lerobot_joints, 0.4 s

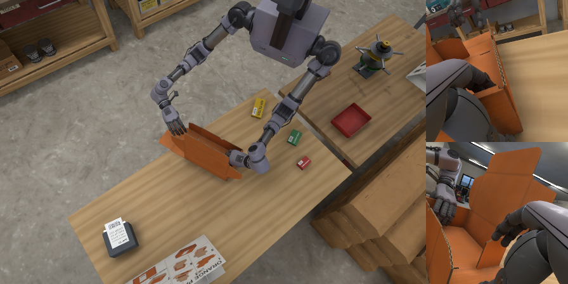R joints 14 31 87 99 -69 -54, 535 -255 882, 14 63 -76, 57 58 58, 60, tips 15 9 125, 24 84 126, 5 85 125, -14 85 122, -36 85 109. L joints 30 -9 76 38 -106 -62, 508 61 820, -24 -13 -96, -14 99 -10, 46, tips 15 -16 124, 23 -77 125, 5 -77 125, -14 -78 121, -35 -78 109. Torso joints 440. Base. Camera 1096 181 2190, -40 -18 -90, -50 87 5
{"right_j1.pos": 14.1, "right_j2.pos": 30.9, "right_j3.pos": 87.3, "right_j4.pos": 99.1, "right_j5.pos": -68.6, "right_j6.pos": -53.7, "right_grip.pos": 62, "right_thumb_x.pos": 14.8, "right_thumb_y.pos": 9.3, "right_thumb_z.pos": 124.5, "right_index_x.pos": 23.9, "right_index_y.pos": 84.1, "right_index_z.pos": 125.9, "right_middle_x.pos": 5.0, "right_middle_y.pos": 84.5, "right_middle_z.pos": 125.3, "right_ring_x.pos": -14.1, "right_ring_y.pos": 84.6, "right_ring_z.pos": 121.8, "right_little_x.pos": -36.1, "right_little_y.pos": 85.1, "right_little_z.pos": 108.9, "left_j1.pos": 29.6, "left_j2.pos": -9.5, "left_j3.pos": 75.7, "left_j4.pos": 38.0, "left_j5.pos": -105.5, "left_j6.pos": -61.8, "left_grip.pos": 48, "left_thumb_x.pos": 15.0, "left_thumb_y.pos": -15.9, "left_thumb_z.pos": 124.4, "left_index_x.pos": 23.2, "left_index_y.pos": -77.1, "left_index_z.pos": 125.0, "left_middle_x.pos": 5.0, "left_middle_y.pos": -77.2, "left_middle_z.pos": 125.3, "left_ring_x.pos": -13.5, "left_ring_y.pos": -77.8, "left_ring_z.pos": 121.4, "left_little_x.pos": -34.5, "left_little_y.pos": -77.8, "left_little_z.pos": 109.2, "t1.pos": 440.4, "forward.pos": 0.0, "left.pos": 0.0, "turn_left.pos": 0.0}

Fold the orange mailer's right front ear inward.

{"right_j1.pos": 10.0, "right_j2.pos": 35.7, "right_j3.pos": 82.6, "right_j4.pos": 122.1, "right_j5.pos": -74.2, "right_j6.pos": -69.8, "right_grip.pos": 63, "right_thumb_x.pos": 14.8, "right_thumb_y.pos": 9.4, "right_thumb_z.pos": 124.5, "right_index_x.pos": 23.9, "right_index_y.pos": 83.7, "right_index_z.pos": 125.9, "right_middle_x.pos": 5.0, "right_middle_y.pos": 84.7, "right_middle_z.pos": 125.3, "right_ring_x.pos": -14.3, "right_ring_y.pos": 84.9, "right_ring_z.pos": 122.0, "right_little_x.pos": -36.2, "right_little_y.pos": 84.5, "right_little_z.pos": 109.3, "left_j1.pos": 29.7, "left_j2.pos": -8.8, "left_j3.pos": 73.5, "left_j4.pos": 39.4, "left_j5.pos": -105.7, "left_j6.pos": -60.8, "left_grip.pos": 48, "left_thumb_x.pos": 15.1, "left_thumb_y.pos": -15.7, "left_thumb_z.pos": 124.1, "left_index_x.pos": 23.5, "left_index_y.pos": -77.2, "left_index_z.pos": 125.0, "left_middle_x.pos": 5.0, "left_middle_y.pos": -77.3, "left_middle_z.pos": 125.3, "left_ring_x.pos": -13.7, "left_ring_y.pos": -77.6, "left_ring_z.pos": 121.4, "left_little_x.pos": -34.6, "left_little_y.pos": -77.3, "left_little_z.pos": 109.4, "t1.pos": 439.7, "forward.pos": 0.1, "left.pos": -0.1, "turn_left.pos": 0.0}
